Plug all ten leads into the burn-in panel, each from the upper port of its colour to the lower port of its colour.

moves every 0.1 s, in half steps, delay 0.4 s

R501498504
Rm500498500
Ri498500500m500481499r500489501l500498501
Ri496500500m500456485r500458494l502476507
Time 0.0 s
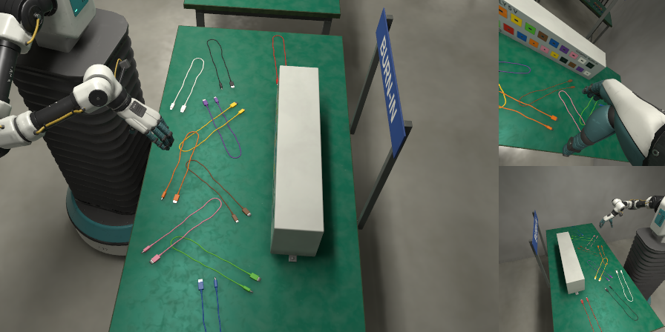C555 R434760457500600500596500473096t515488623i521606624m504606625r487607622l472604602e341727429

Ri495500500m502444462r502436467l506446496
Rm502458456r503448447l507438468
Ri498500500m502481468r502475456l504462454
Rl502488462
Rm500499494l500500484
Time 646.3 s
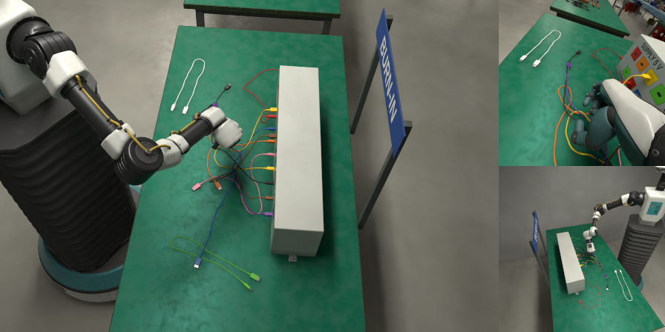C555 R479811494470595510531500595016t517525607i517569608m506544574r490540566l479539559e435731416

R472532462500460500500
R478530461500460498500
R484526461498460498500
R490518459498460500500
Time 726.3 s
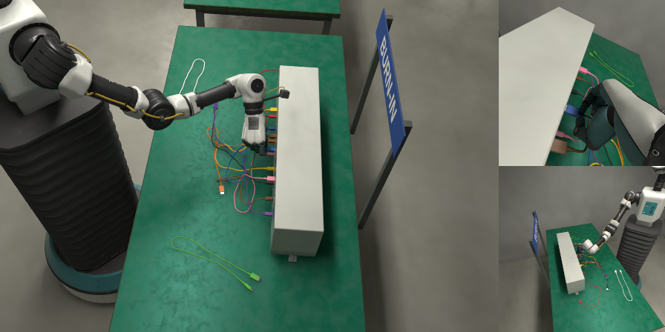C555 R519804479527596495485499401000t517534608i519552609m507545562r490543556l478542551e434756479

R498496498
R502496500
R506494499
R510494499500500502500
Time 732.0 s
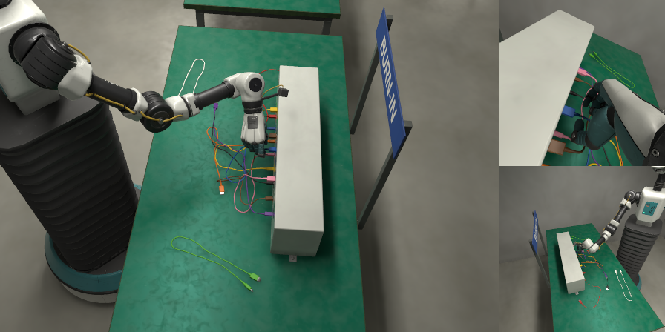C555 R518802479529596496487500401014t517526607i517568608m506544574r490540566l478540559e433757478

hold
hold
hold
hold
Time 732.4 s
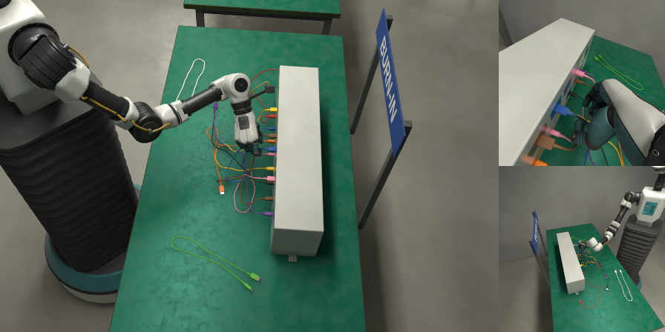C555 R515801479540592498495500400014t517526607i517568608m506544574r490540566l478539559e425764473

R496494501501500504500t500502499i500498499l501500500
R498492502501500508500t500507498i501493498m500500498r500500498l501500499
R500490502501500510500t500503499i500497499m501500500r500500499l501500500
R500490500499500508500t500507498i501493498m500500498r500500498l500500498
Rt500497501i499503501m500500502r500500501l500500501
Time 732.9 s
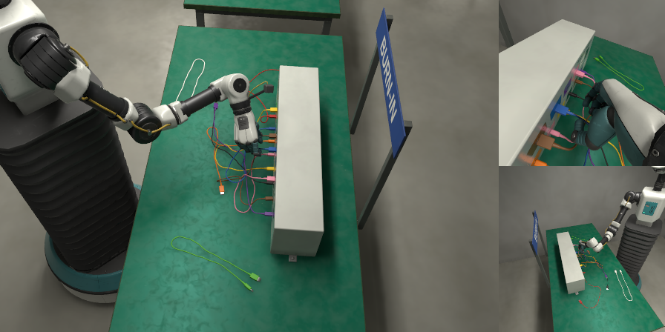C555 R515801479540591498495500400014t517526607i517568608m506544574r490540566l478539559e424765473

R496496501500500502500
R496496501m500500502
hold
hold
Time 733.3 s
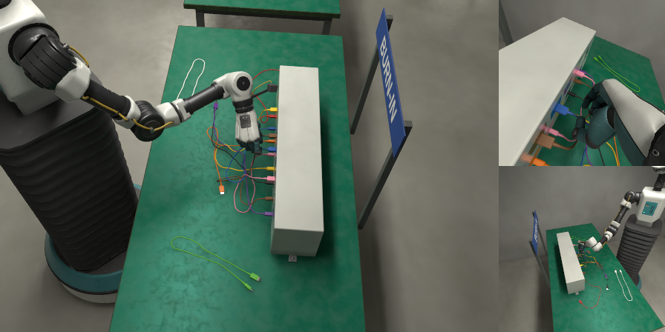C555 R515800480535594498495500400005t517532605i518562606m506544573r490540565l479539558e426763474

B503503500
B511512500
B521521500
B525525500
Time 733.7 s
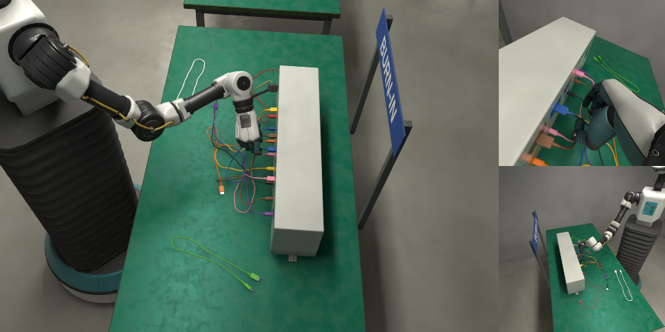C555 R515799480534594498495500400012t517528606i517566608m506543574r490540566l479539559e426763474

B520521500
B510511500
hold
hold
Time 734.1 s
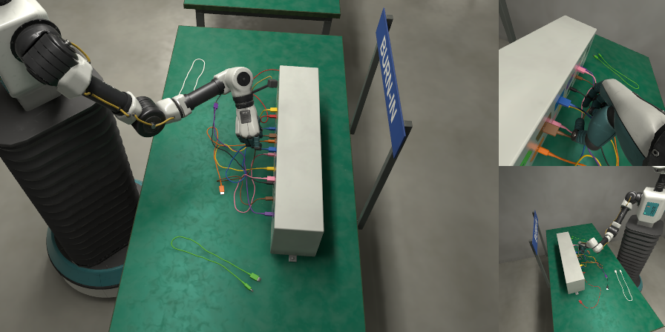C555 R515799484534594499495501400012t517528606i517566608m506543574r490540566l479539559e427763480

hold
hold
hold
R498496512
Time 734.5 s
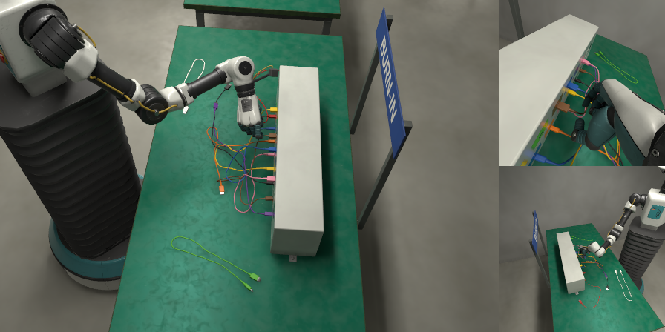C555 R516799495534594498495500400012t517528606i517566608m506543574r490540566l479539559e427763488

hold
hold
hold
hold
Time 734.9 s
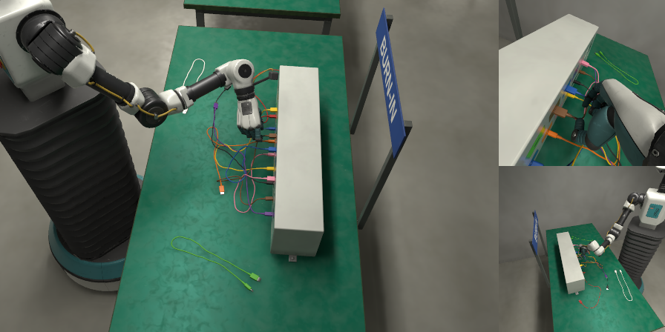C555 R516799493534594498495500400012t517528606i517566608m506543574r490540566l479539559e427763488

R500502500501500504500
R502508502501502508500
hold
R498498500500500502500
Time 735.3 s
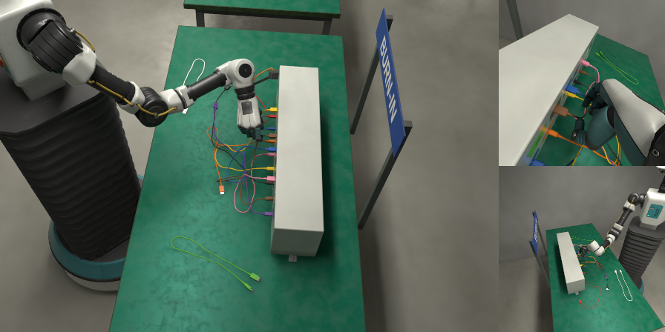C555 R516800493534594498495500400012t517528606i517566608m506543574r490540566l479539559e427763488

R496496501
hold
hold
hold
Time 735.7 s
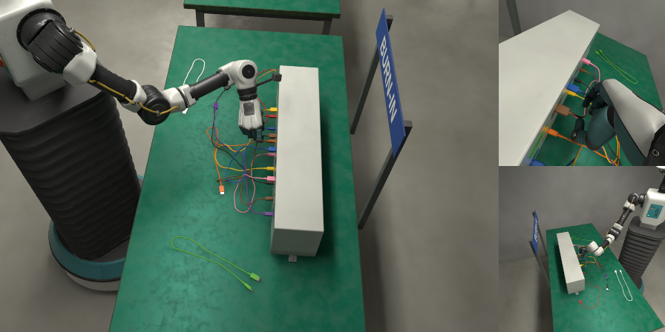C555 R516801493531595499494500400012t517528606i517566608m506543574r490540566l479539559e429761488

hold
R500498502
hold
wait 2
R499498490500502500500
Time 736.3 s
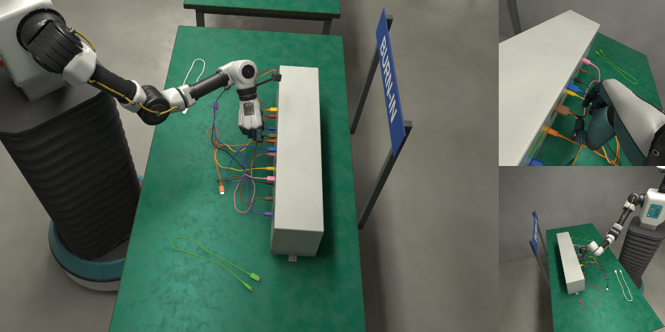C555 R516801493531595499495500400012t517528606i517566608m506543574r490540566l479539559e429762488

R501500482
R502502475498504500500
R502502475498504500500
R502500475500504500500
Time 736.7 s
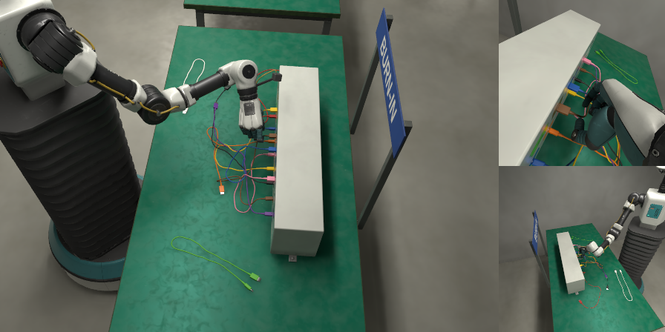C555 R517801494531595499495501400012t517528606i517566608m506543574r490540566l479539559e429761489

R502500475500504500500
R502502475500504500500
R502502475500504500500
R502502475500504498500
